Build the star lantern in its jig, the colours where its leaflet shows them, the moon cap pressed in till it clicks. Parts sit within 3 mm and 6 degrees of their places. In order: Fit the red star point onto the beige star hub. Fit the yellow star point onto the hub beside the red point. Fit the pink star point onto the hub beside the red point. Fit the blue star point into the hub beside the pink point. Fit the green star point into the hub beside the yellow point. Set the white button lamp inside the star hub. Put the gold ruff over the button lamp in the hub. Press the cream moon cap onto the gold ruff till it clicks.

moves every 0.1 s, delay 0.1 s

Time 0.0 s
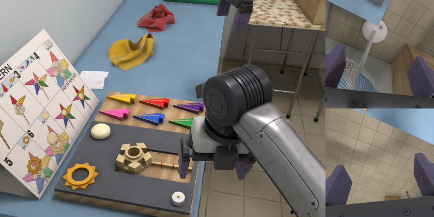C539 R551604486490599496464500593094e621579532 L522614350490599509599509506094e574596286

hold
R499502498500501501500 L502499500501500500500
R497505494499502503500 L506497499502500500500
R493515484499504507500 L517491497506500499500
R488525472498507511500 L529485496511501498500
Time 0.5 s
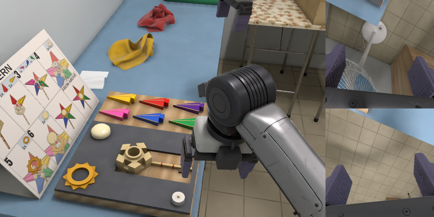C539 R550606485487599496466499594094e621579532 L523613350490599511599509506094e574596285

R484534461497510515500 L539480494515501498500
R482538456496511518500 L545477493517501498500
R481540454496512520500 L548475493518501498500
R480540454496512520500 L549474494519502497500
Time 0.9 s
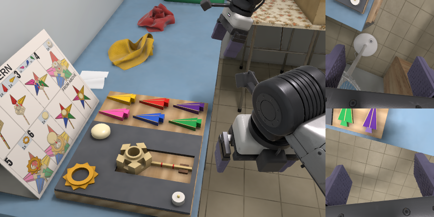C539 R543620469465594495479497598094e617585530 L540605348492595532600506506094e583596274

R481538455496511519500 L547475494518502497500
R483534459497510518500 L542477494516501497500
R487526470497508514500e482519482 L532483496512501498500
R492515482498505509500 L519489498508501498500
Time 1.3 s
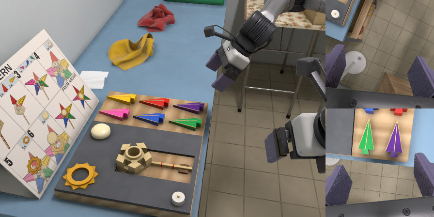C539 R536636450441580498496499600094e606597521 L559594345496584554600501506094e600595261

R496506493499503504500 L509495500
hold
hold
hold
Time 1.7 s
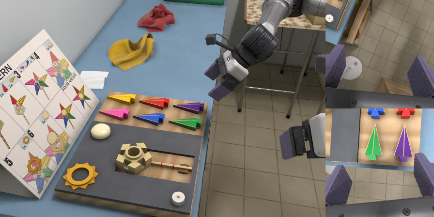C539 R535637448438578499499500600094e605599519 L561593345497582557600500505094e602594259

B504500503
B516500509
B531500518
L496498500 B546500526
B556499532
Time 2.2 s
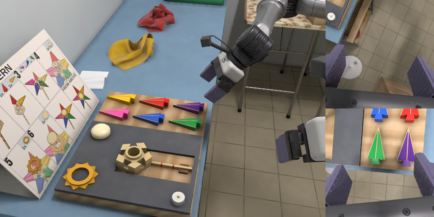C539 R526638445438578497496500600094e589599518 L556594343496582557600500508094e598594258

B561497535
B560495536
B554495533
B544495526
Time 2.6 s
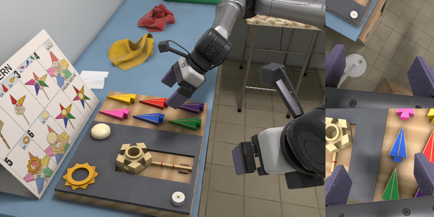C539 R500637437438578492487500599094e561599516 L539593338490582556599500517094e590594258

L502500499500500500500 B531496518
B515498509
hold
R504502500500500500500
